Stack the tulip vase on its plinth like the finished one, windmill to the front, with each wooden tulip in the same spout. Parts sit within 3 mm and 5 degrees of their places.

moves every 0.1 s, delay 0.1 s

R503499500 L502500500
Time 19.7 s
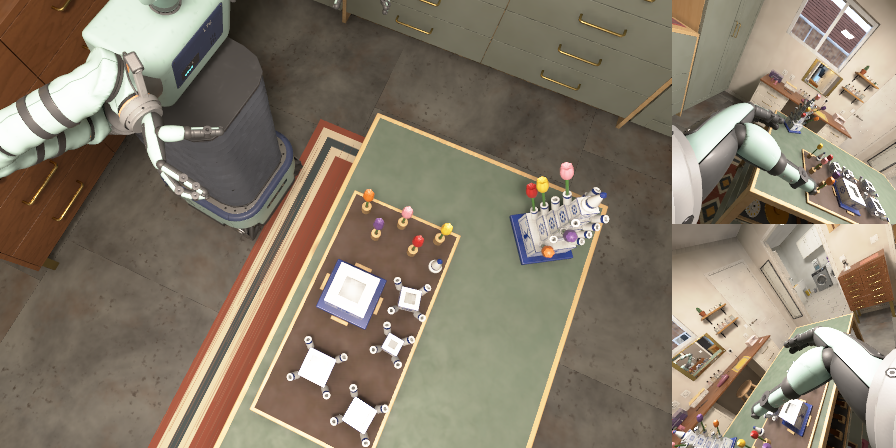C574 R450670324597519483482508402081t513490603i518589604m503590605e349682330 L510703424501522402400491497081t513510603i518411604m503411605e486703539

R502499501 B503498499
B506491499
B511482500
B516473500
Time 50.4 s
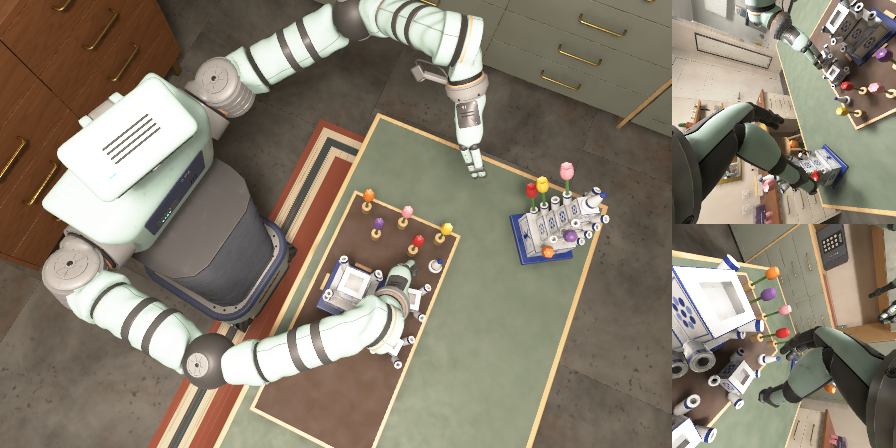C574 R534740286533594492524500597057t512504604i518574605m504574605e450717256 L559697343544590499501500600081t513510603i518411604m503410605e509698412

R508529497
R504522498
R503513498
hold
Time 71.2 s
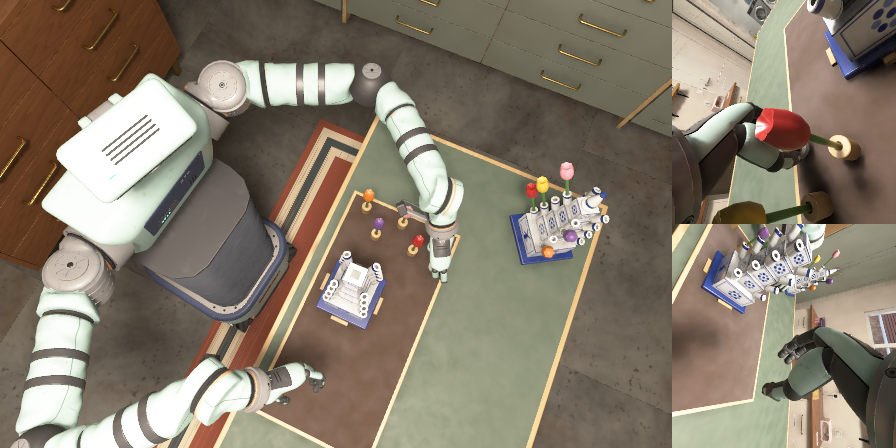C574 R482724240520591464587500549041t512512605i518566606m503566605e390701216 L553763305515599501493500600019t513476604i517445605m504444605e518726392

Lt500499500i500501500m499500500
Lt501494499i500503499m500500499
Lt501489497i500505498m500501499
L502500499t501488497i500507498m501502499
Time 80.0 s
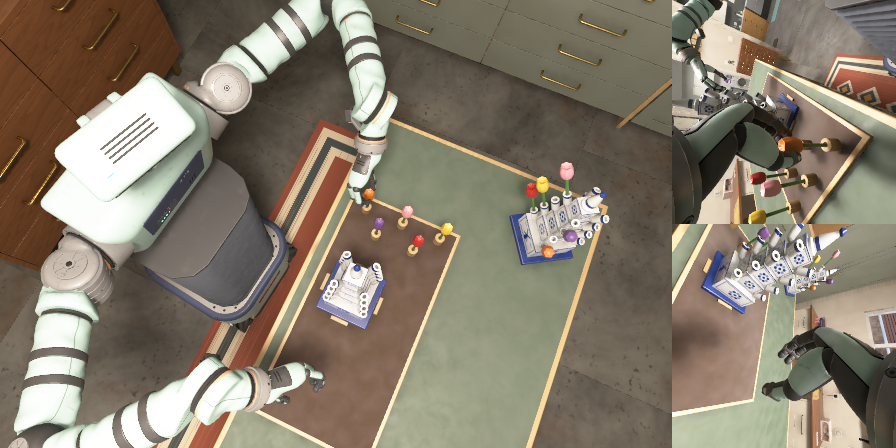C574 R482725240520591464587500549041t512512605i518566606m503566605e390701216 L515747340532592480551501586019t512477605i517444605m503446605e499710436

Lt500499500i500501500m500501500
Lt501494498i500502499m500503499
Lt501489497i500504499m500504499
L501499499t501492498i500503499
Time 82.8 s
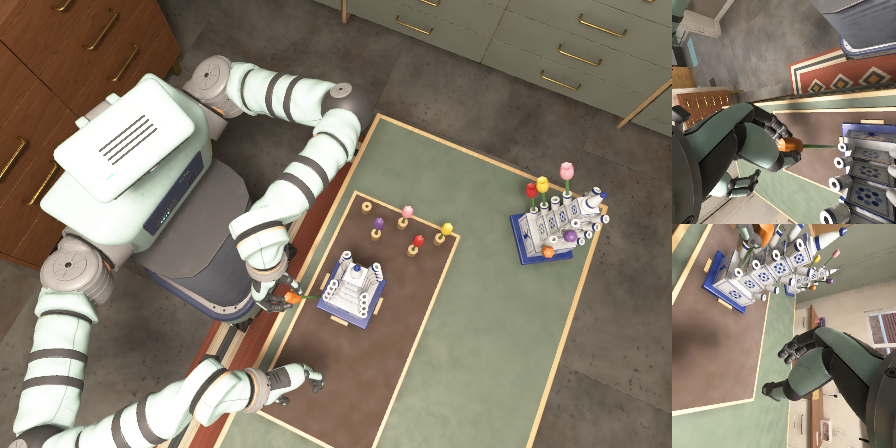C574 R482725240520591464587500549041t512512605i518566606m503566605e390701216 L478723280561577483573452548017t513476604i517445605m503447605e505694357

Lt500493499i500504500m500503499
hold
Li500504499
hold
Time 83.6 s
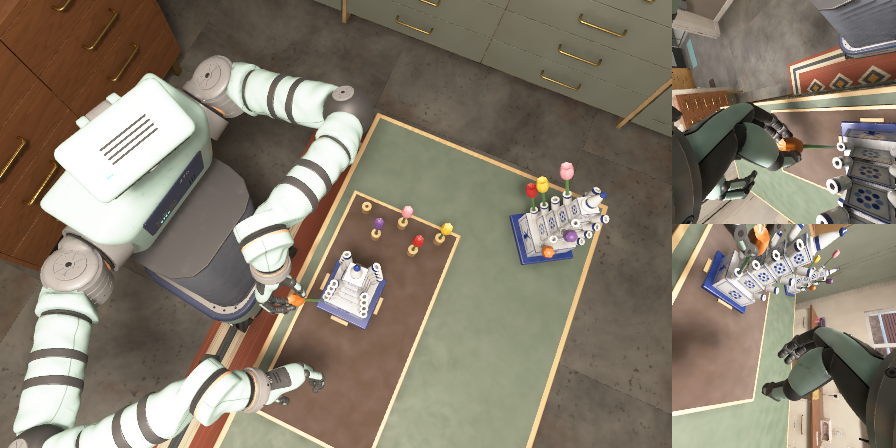C574 R482725240520591464587500549041t512512605i518566606m503566605e390701216 L479724281561577483574452548017t513476605i518445605m503447605e506695358

L503504503
L503505501
L503506500
L504506501
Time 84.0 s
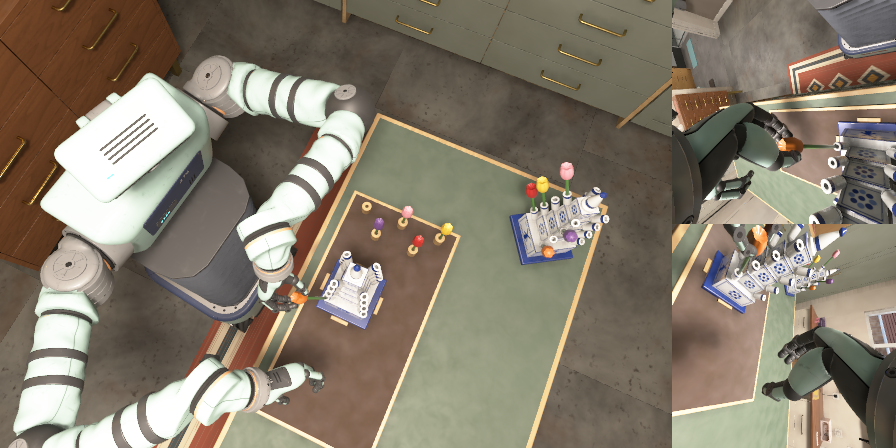C574 R482725240520591464587500549041t512512605i518566606m503566605e390701216 L480726281561577483574452548017t513476605i518445605m503447605e507697359

hold
L502502500
hold
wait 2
L503503499501500500500
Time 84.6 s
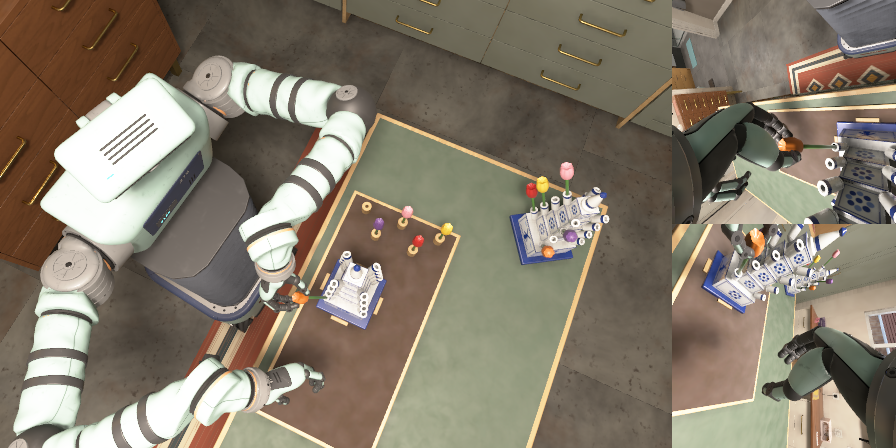C574 R482725240520591464587500549041t512512605i518566606m503566605e390701216 L480727282561577483574452548017t513476605i518445605m503447605e507697359

L504505499502499501500
L505505498502498501500
L505505498502499501500
L504505499502499501500
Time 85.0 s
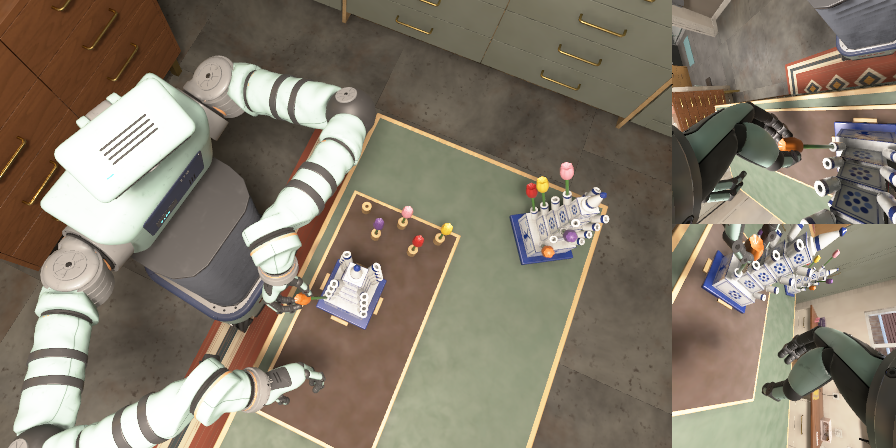C574 R482725240520591464587500549041t512512605i518566606m503566605e390701216 L482728281561578486573451547017t513476605i518445605m503447605e507698358

L504505500
L504505500500500500500
L504505501
L504505501
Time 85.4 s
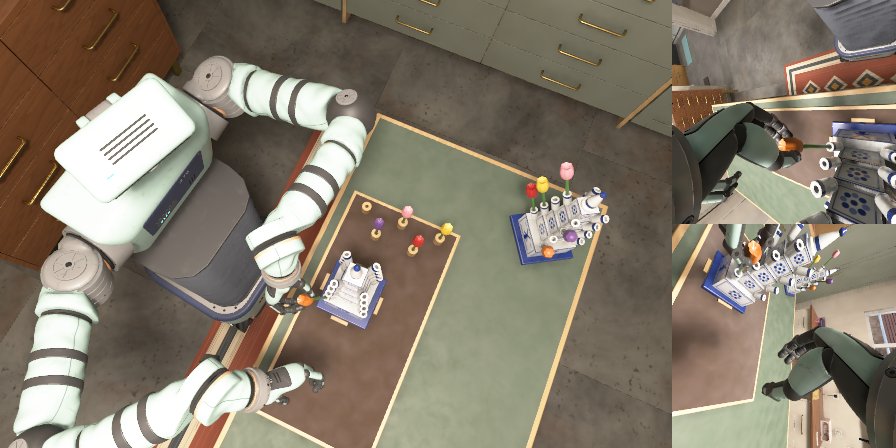C574 R482725240520591464587500549041t512512605i518566606m503566605e390701216 L483730281561578487573451547017t513476605i518445605m503447605e507699358

L504505501
L503505500
L503505500
hold
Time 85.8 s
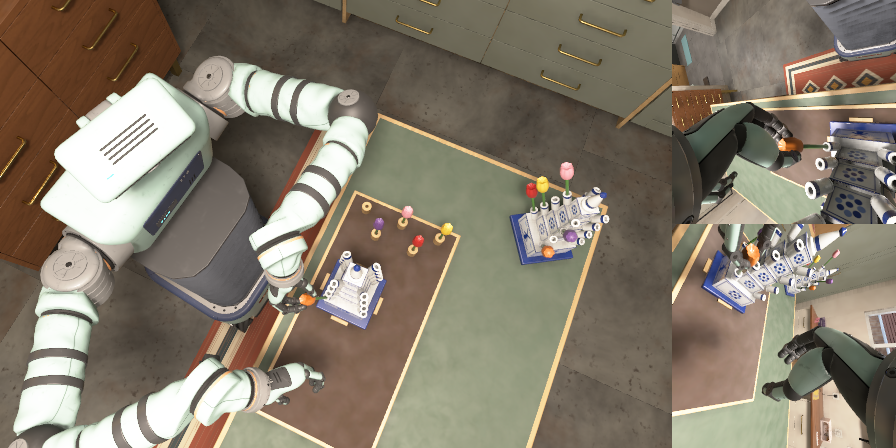C574 R482725240520591464587500549041t512512605i518566606m503566605e390701216 L484732282561578487573451547017t513476605i518445605m503447605e508700359

hold
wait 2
Lt499495499i500503500
Lt500498500i500501500m500501500
Lt500501500i500499500m500499500
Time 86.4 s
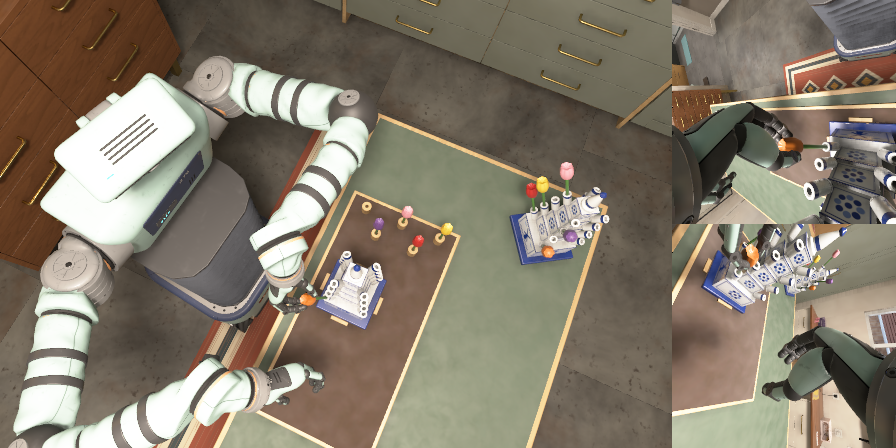C574 R482725240520591464587500549041t512512605i518566606m503566605e390701216 L484732282561578487573451547018t512477605i518445605m503447605e508700359

Lt500501500m500498500
Lt500502500i500498500m500498500
Lt500502500i500497500m500497500
Lt500505500i500494500m500493500
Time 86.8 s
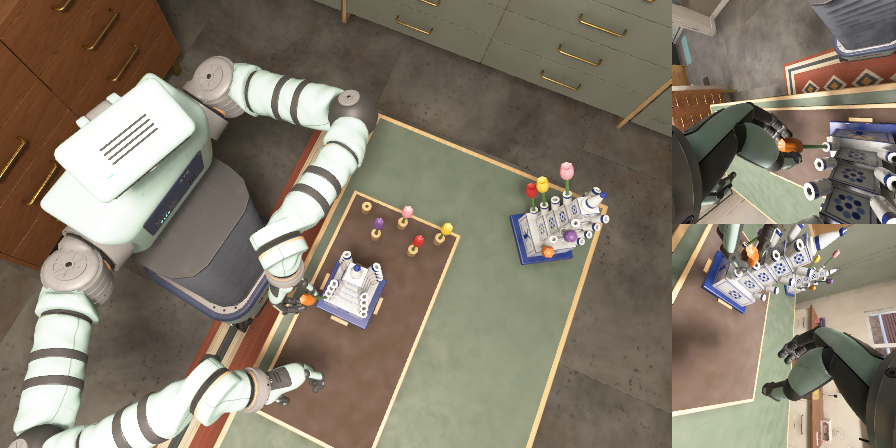C574 R482725240520591464587500549041t512512605i518566606m503566605e390701216 L484732282561578487573451547022t512479605i518443605m503445606e508700359

hold
Li500497500
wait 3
L501500500
L497492498
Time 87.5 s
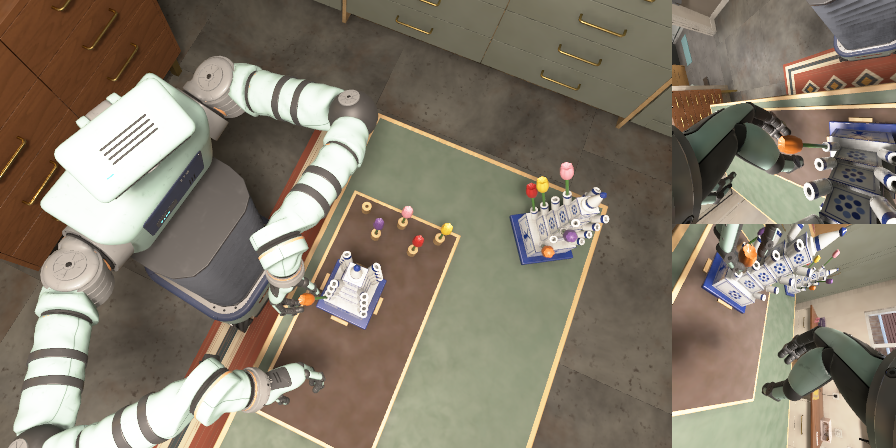C574 R482725240520591464587500549041t512512605i518566606m503566605e390701216 L484732282561578487573451547032t512483605i518438605m503438606e508700359

L492482498
L492477506498498502500
L497478517496495504500
L510491531495493506500
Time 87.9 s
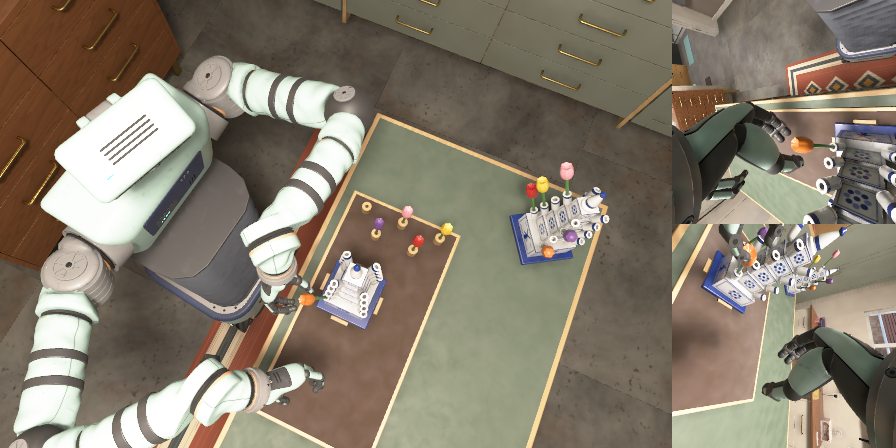C574 R482725240520591464587500549041t512512605i518566606m503566605e390701216 L480724283559579487573454550032t512483605i518438605m503438606e507694362

L521506541494492507500
L527514544494492508500
L530516544494491508500
L532517541493490509500
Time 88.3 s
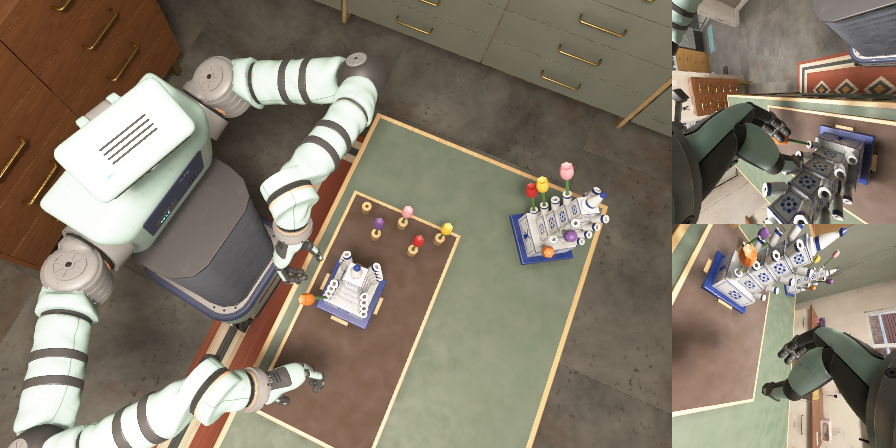C574 R482725240520591464587500549041t512512605i518566606m503566605e390701216 L490726303552584485570468564032t512483605i518438605m503438606e514701386

L535518537493490509500
L539520532493489509500
L543520527492489510500
L544519521492489510500
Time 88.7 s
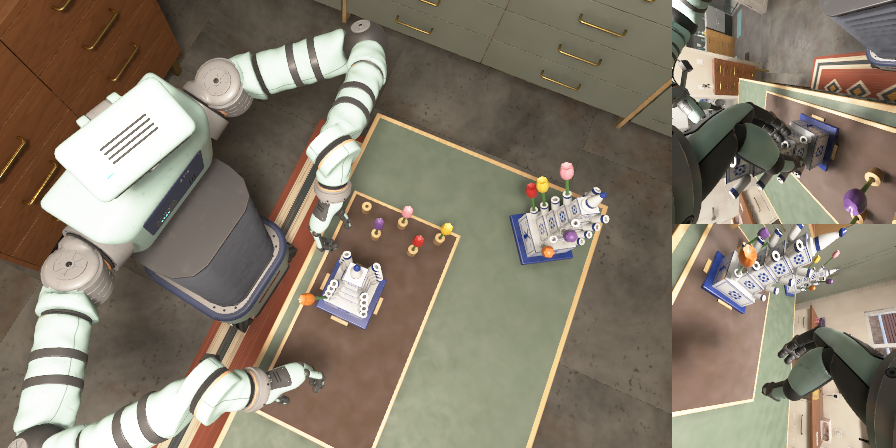C574 R482724240520591464587500549041t512512605i518566606m503566605e390701216 L504733316543589483563484576032t512483605i518438605m503438606e513711410

L541519517493490508500
L531521512495492506500
L521522507497495504500
L511520503498497501500
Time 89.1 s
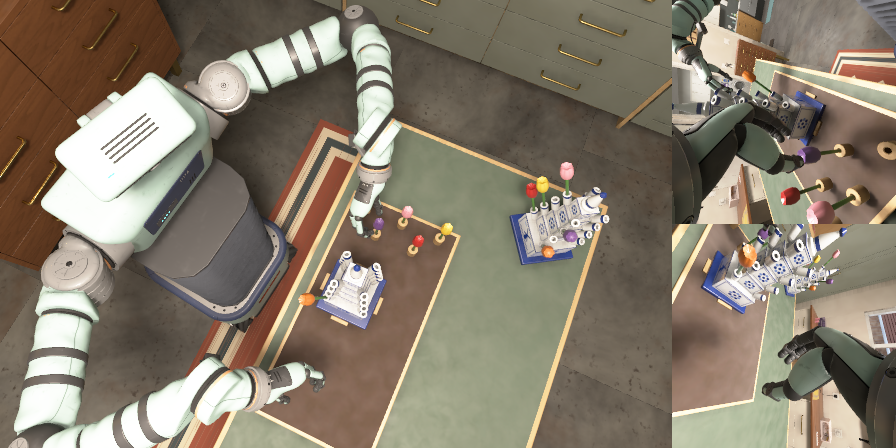C574 R482725240520591464587500549041t512512605i518566606m503566605e390701216 L519743324535591479553500585032t512483605i518438605m503438606e510718420

L504516500
L501509499500500500500
hold
hold
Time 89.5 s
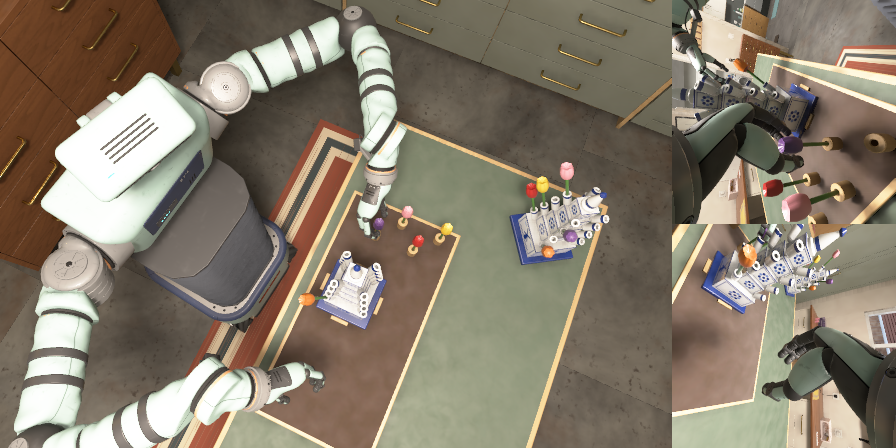C574 R482725240520591464587500549041t512512605i518566606m503566605e390701216 L520747324535591478552501586032t512483605i518438605m503438606e510720421

Lt501495500i500503500m500504500
Lt501493500i500508500m500506500
Li500508500
Lt500494500m500506500
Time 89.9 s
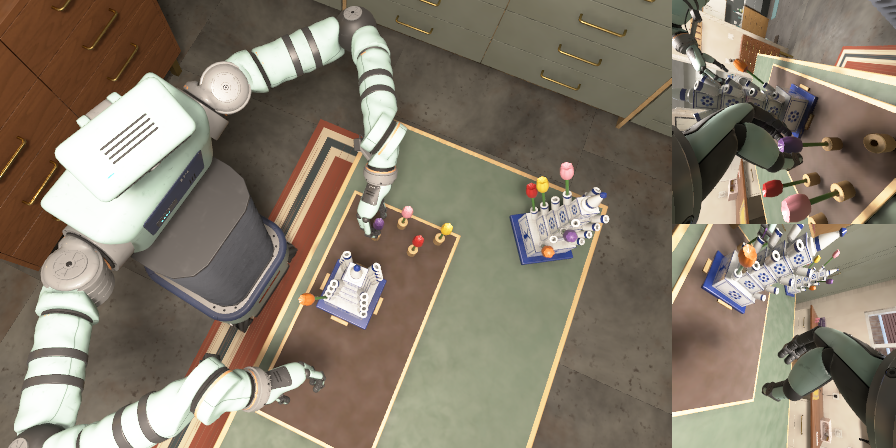C574 R482725240520591464587500549041t512512605i518566606m503566605e390701216 L520747324535591478552501586021t513478605i518444606m503443606e510720421

Lt500499500i500501500m500501500
Lt500495498i500503499m500501499
Lt501491497i500506498m501502498
Lt501489497i500507498
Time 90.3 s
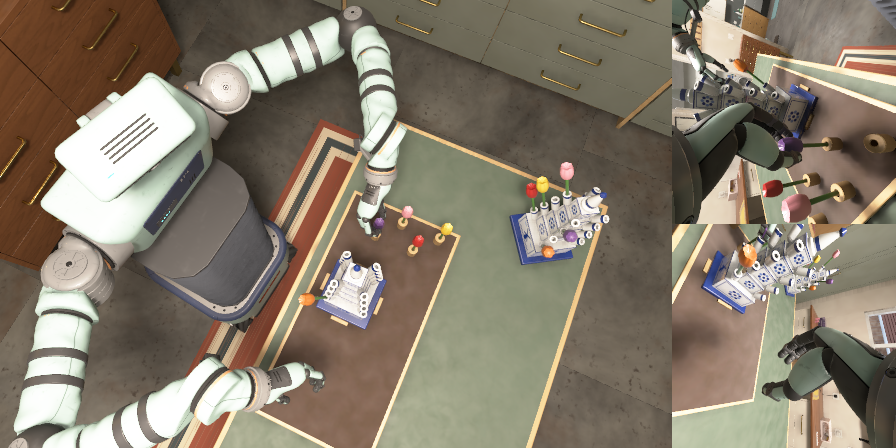C574 R482725240520591464587500549041t512512605i518566606m503566605e390701216 L520747324535591478552501586018t513476604i518445605m503446605e510720421

hold
L501498499i499508498m500503499
L501493499
L501489499
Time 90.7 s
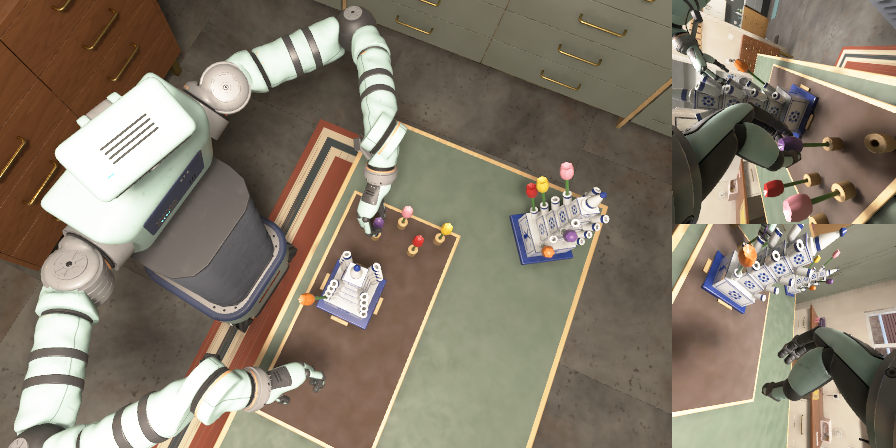C574 R482725240520591464587500549041t512512605i518566606m503566605e390701216 L520745324535591478552501586018t513476604i518445605m504446604e510719421

L501487499
L502487499
L501486499
L498483498501501499500
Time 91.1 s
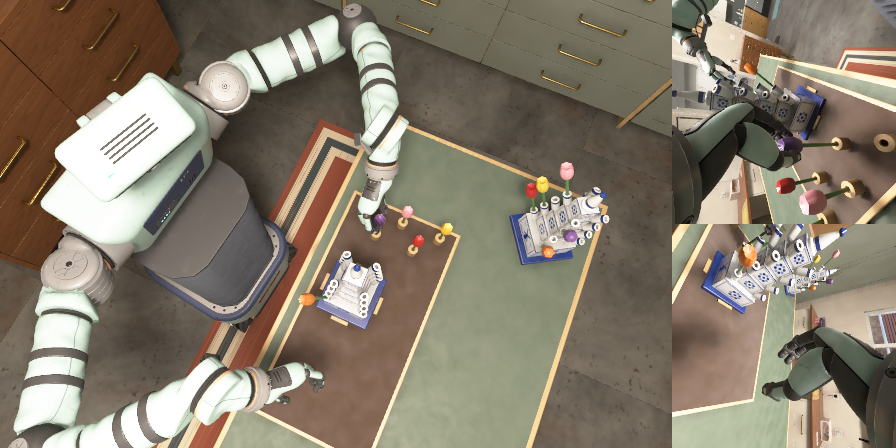C574 R482725240520591464587500549041t512512605i518566606m503566605e390701216 L520739324535591478552501586018t513476604i517445605m504446604e510716420

L494480496502502498500
L484480492503504496500
L474479488504506494500
L467476484505507492500e503476479
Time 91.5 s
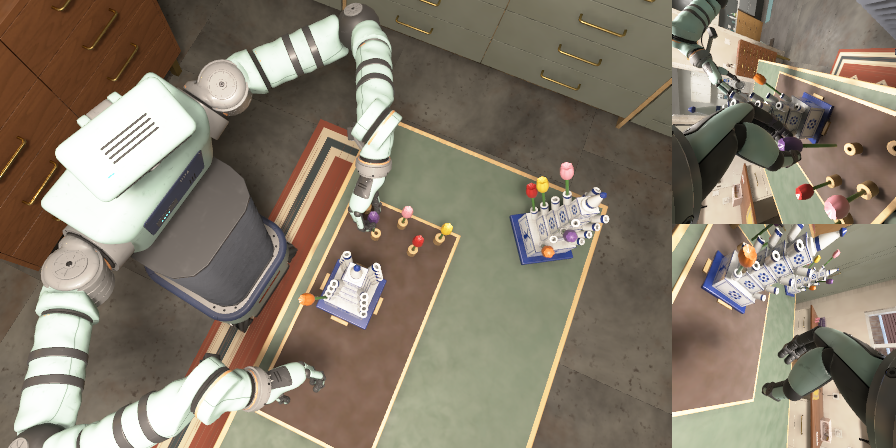C574 R482725240520591464587500549041t512512605i518566606m503566605e390701216 L511728320541589480557492581018t513476604i517445605m504446604e512711415

L464474481506508491500e503471473
L465473477507509491500
L467473473507509491500
L470474468506509491500
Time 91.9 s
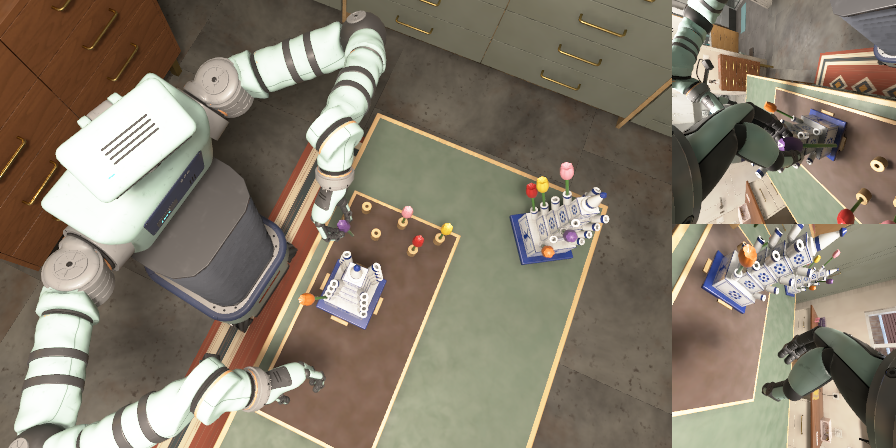C574 R482725240520591464587500549041t512512605i518566606m503566605e390701216 L497717311550585483564477573018t513476604i517445605m504446604e513699397

L473475464505509492500
L476476462505508492500
L479477460505507492500
L481479461504507493500
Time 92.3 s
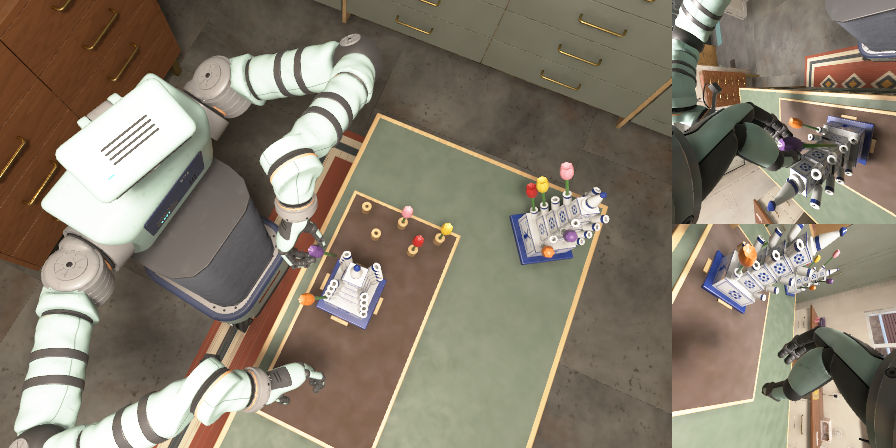C574 R482725240520591464587500549041t512512605i518566606m503566605e390701216 L485704293559579484569460561018t513476604i517445605m504446604e507687374

L484482463504507493500
L490490469503506494500
L496498477502505495500
L503506488501503497500m500502500
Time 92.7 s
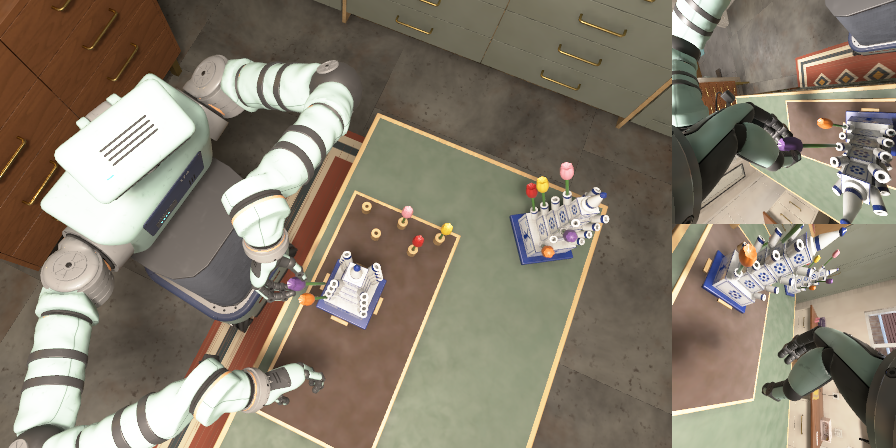C574 R482725240520591464587500549041t512512605i518566606m503566605e390701216 L480700281564575484570452553018t513476604i517445605m504446604e499682359

L506510497
L505508501
L504504501
hold
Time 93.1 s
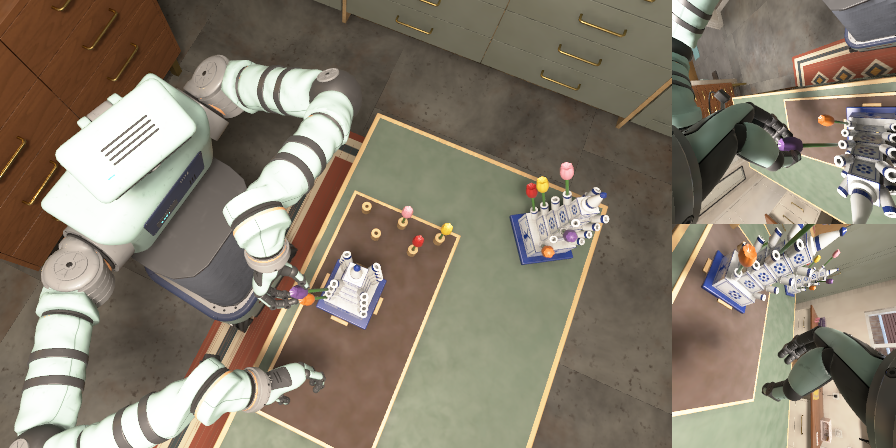C574 R482725240520591464587500549041t512512605i518566606m503566605e390701216 L482703281564575483570451552018t513476604i517445605m503446605e500684358

hold
hold
L503503501
L504505502
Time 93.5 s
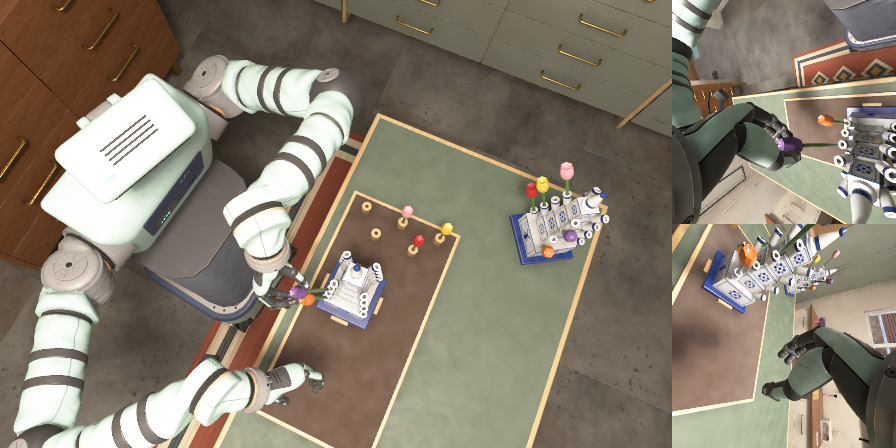C574 R482725240520591464587500549041t512512605i518566606m503566605e390701216 L482703281564575483570451552018t513476604i517445605m503446605e500684359

L504505501
L504505501
L504506501
L504506501
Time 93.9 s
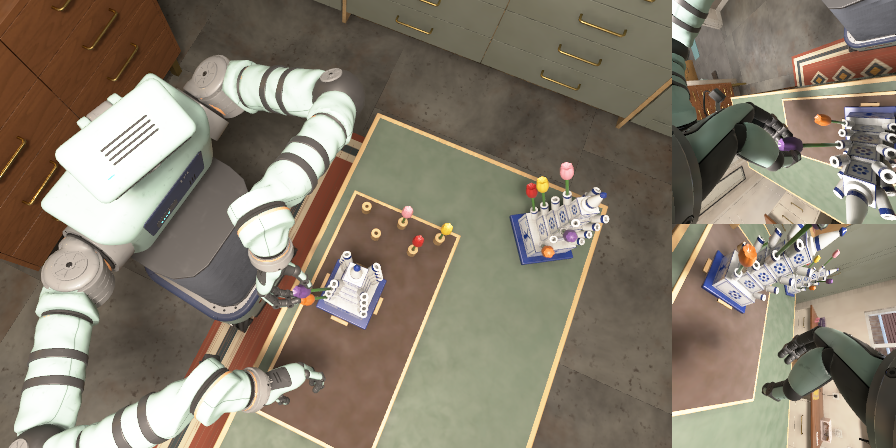C574 R482725240520591464587500549041t512512605i518566606m503566605e390701216 L483705281564575483570451552018t513476604i517445605m503446605e502686359

hold
hold
L502501500
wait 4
L502502500
L503504501
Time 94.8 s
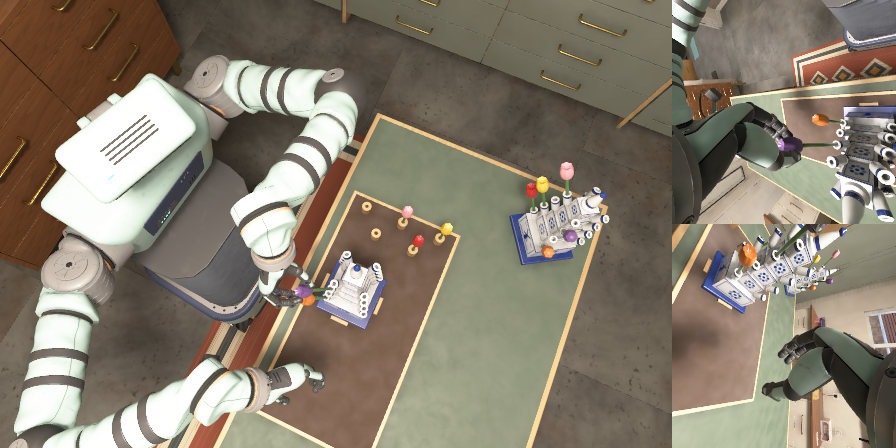C574 R482725240520591464587500549041t512512605i518566606m503566605e390701216 L484706281564575483570452552018t513476604i517445605m503446605e502686360

L504505501
L505504501500500501500
L505504501500500502500
L505505501
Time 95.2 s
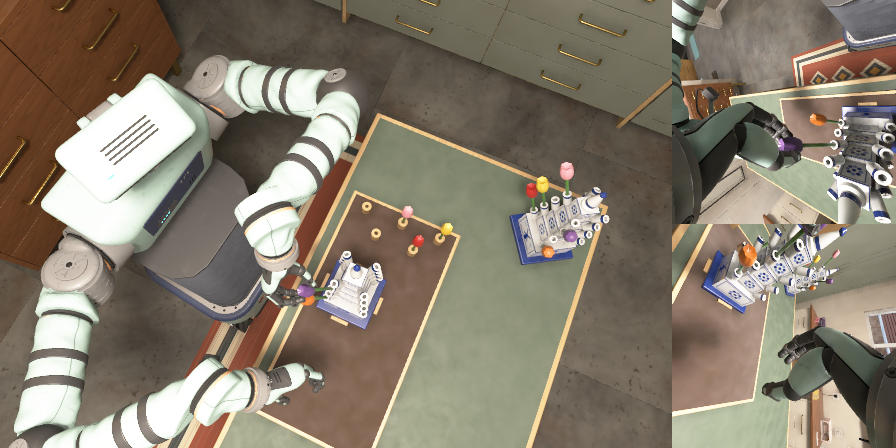C574 R482725240520591464587500549041t512512605i518566606m503566605e390701216 L485708282563576483571453552018t513476604i517445605m503446605e503688361

L504505501
L504505500
L504505500
L504505501
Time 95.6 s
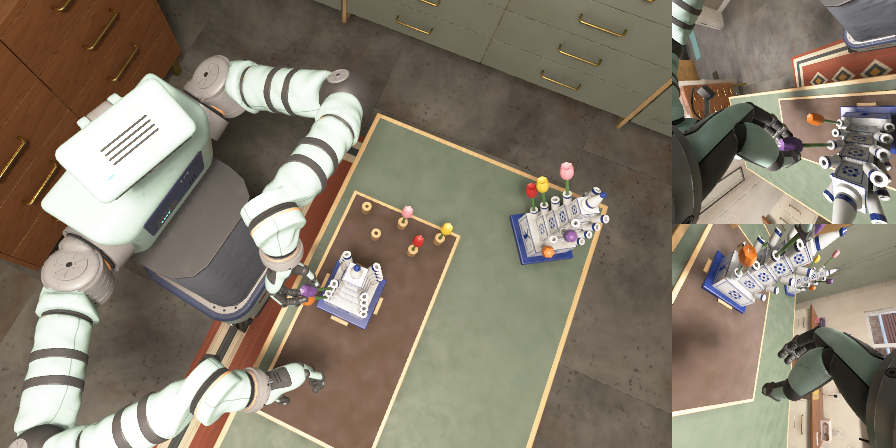C574 R482725240520591464587500549041t512512605i518566606m503566605e390701216 L486709282563576483571453552018t513476604i517445605m503446605e504689361

L504505501t502490497
L504505501
L503504501
hold
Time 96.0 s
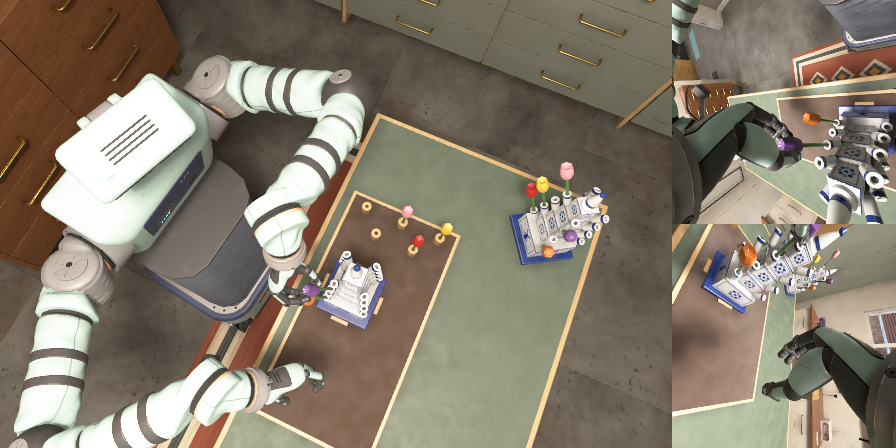C574 R482725240520591464587500549041t512512605i518566606m503566605e390701216 L487711283563576483571453552017t514475604i517445605m503446605e505690362

hold
Lt501491498
Lt500496499i500503499m500501500
Lt500501500i500499500m500499500
Lt500501500
Lt500502500i500498500m500498500
Lt500502500i500498500m500497500
Lt500504500i500496500m500496500
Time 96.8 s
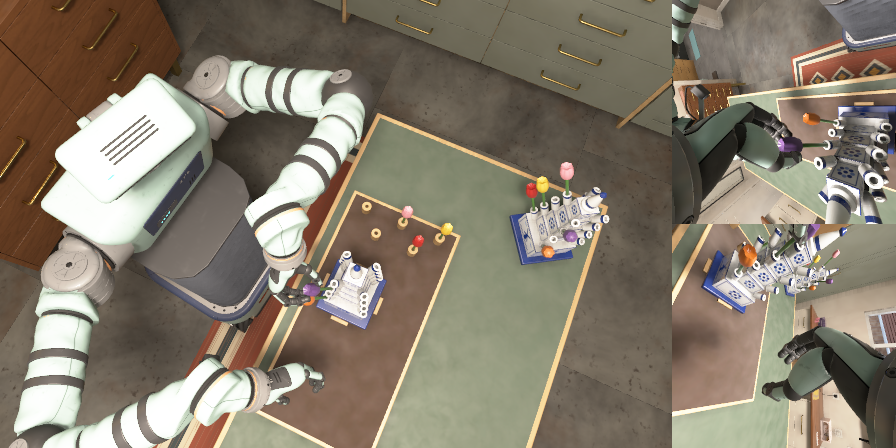C574 R482725240520591464587500549041t512512605i518566606m503566605e390701216 L487711283563576483571453552022t513478604i517442605m503444605e505690362

Lt500505500i500495500m500494500
hold
Li500498500
hold
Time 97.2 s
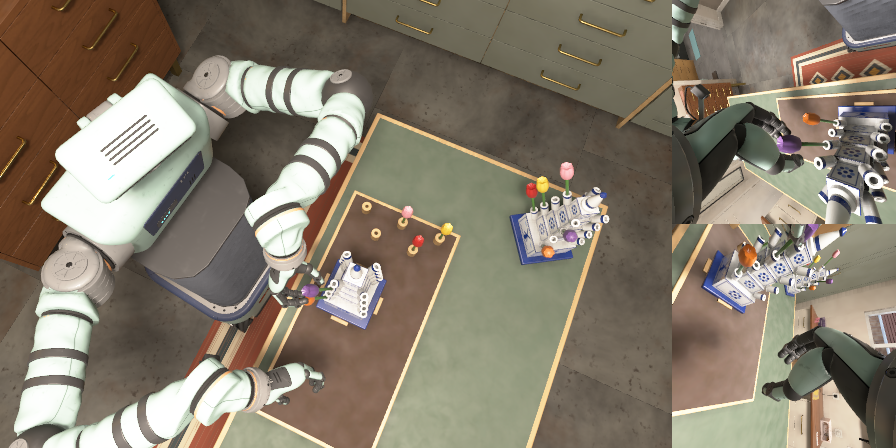C574 R482725240520591464587500549041t512512605i518566606m503566605e390701216 L487711283563576483571453552032t513482604i518438606m503438605e505690362

L498495498
L494485496
L494475497499500501500
L498468500498499503500
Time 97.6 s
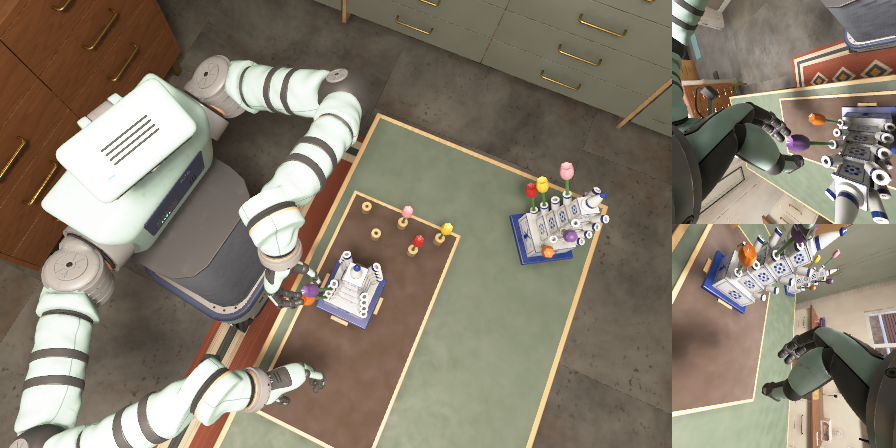C574 R482725240520591464587500549041t512512605i518566606m503566605e390701216 L484703282562576482571454553032t513483604i518438606m503438605e502686360

L512468508497498505500
L530473517496498507500
L542480523495497509500
L547486525495497509500
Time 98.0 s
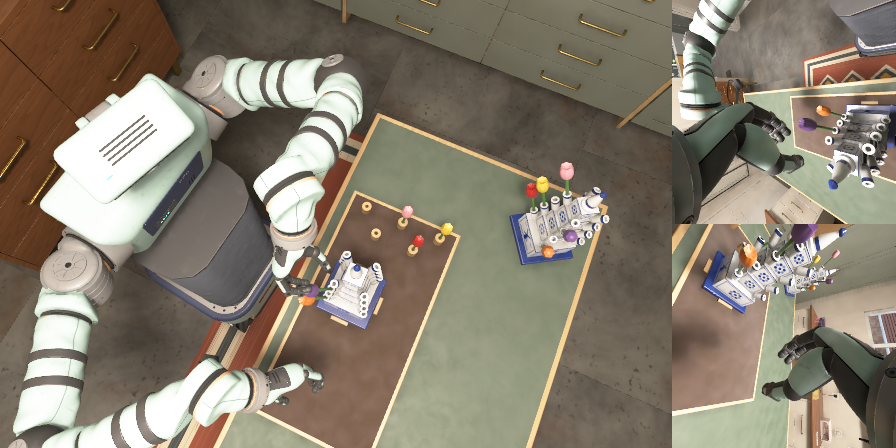C574 R482725240520591464587500549041t512512605i518566606m503566605e390701216 L494692288555581480574464558032t513483604i518438606m503438605e504684368

L546497525495497508500
L544509524495497508500
L542520522495497508500
L540528521496497508500
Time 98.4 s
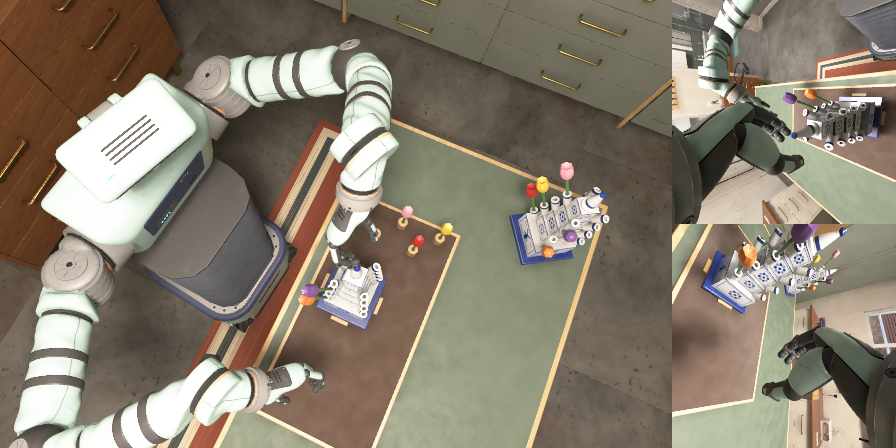C574 R482725240520591464587500549041t512512605i518566606m503566605e390701216 L515697300544586475575480564032t513483604i518438606m503438605e511693380

L536534519496497507500
L533539517496498506500
L530541515497498506500
L529542514497498506500
